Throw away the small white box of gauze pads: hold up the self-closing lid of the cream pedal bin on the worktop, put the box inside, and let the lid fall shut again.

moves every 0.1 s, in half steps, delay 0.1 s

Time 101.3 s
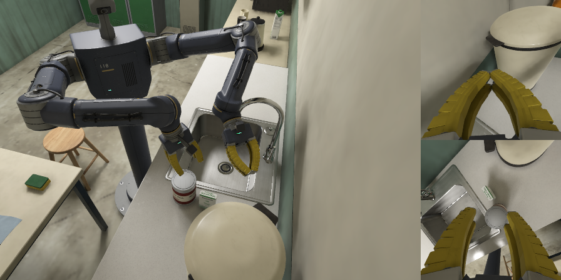C548 R490673382531595491421520443060e385620387 L540657363533543416406508468000e539610495

R538574493484458499500 L531538447489494507500
R542584492479446500500 L530536449489494507500
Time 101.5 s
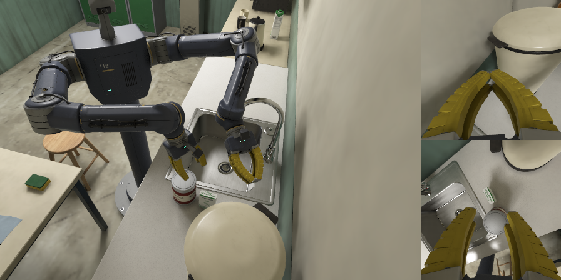C548 R495682381532594491432516428060e389627388 L544662356534541415407503465000e539617489

R545588495477440499500 L523528461492498506500
R544588493476442497500 L514518475
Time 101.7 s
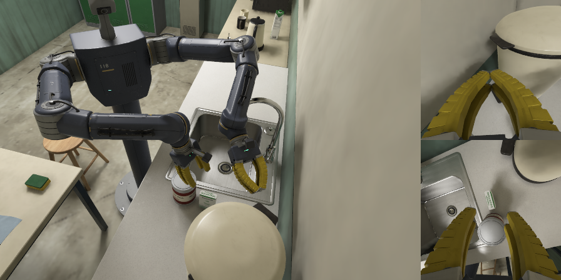C548 R499689381534594491445512417060e391630388 L546664352534539415407501463000e539620487

R537580495480454498500 L506508487e495506488
R525568495486468498500
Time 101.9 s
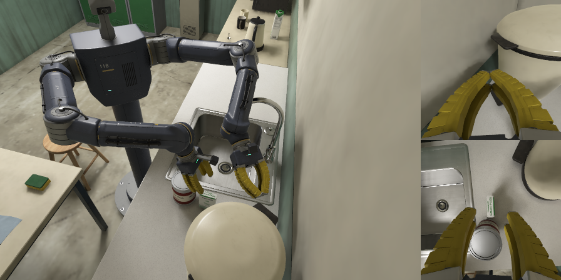C548 R504701380536593490466503406060e396639389 L547666350533539414407500464000e538623484

R515548498492482498500
R506532500496494499500
